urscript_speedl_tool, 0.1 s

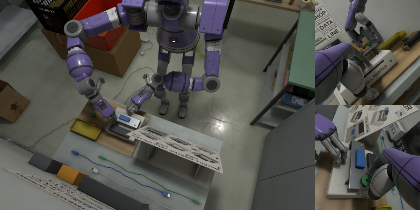R -304 977 438, -1 100 1, 68 1 -73, 18, tips 16 23 124, 15 71 126, 6 43 72, -10 40 64. L -198 1034 497, -36 85 -38, 59 52 62, 60, tips 15 -9 124, 24 -85 126, 6 -84 125, -10 -40 66. Base. Camera 1086, -5 89 45, 100 6 0

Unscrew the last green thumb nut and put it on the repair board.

speedl(in_tool([0.002, -0.004, -0.001, -0.02, -0.01, 1.03]), a=5) # right
rq_move(207) # right
set_thumb([0.000, 0.000, 0.000]) # right
set_index([0.000, 0.000, 0.000]) # right
set_middle([0.003, 0.006, 0.009]) # right
set_ring([0.000, 0.000, 0.000]) # right
speedl(in_tool([0.000, 0.000, 0.000, 0.00, 0.00, 0.00]), a=5) # left
rq_move(134) # left
set_thumb([0.000, 0.000, 0.000]) # left
set_index([0.000, 0.000, 0.000]) # left
set_middle([0.000, 0.000, 0.000]) # left
set_ring([0.000, 0.000, 0.000]) # left
set_base([0.000, 0.000, 0.00])
